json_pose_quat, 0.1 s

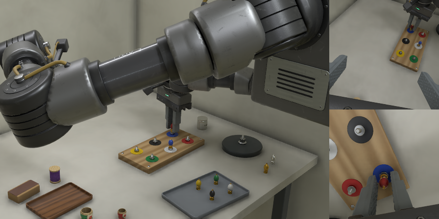R 580 -151 45, 0 0 -100, 97 -23 1, 21. L 589 198 242, 28 -74 -61, -96 -27 -11, 110. Base. Camera -351 988 771, 59 -69 -42, -75 -66 3
{"right": {"position": [0.580, -0.151, 0.045], "rotation": [0.003, 0.785, 0.619, 0.000], "gripper": 0.021}, "left": {"position": [0.589, 0.198, 0.242], "rotation": [0.225, 0.699, -0.563, 0.380], "gripper": 0.110}, "base": [0.000, 0.000, 0.000]}

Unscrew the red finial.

{"right": {"position": [0.580, -0.150, 0.045], "rotation": [0.003, 0.918, 0.397, 0.000]}, "left": {"position": [0.590, 0.198, 0.242]}}
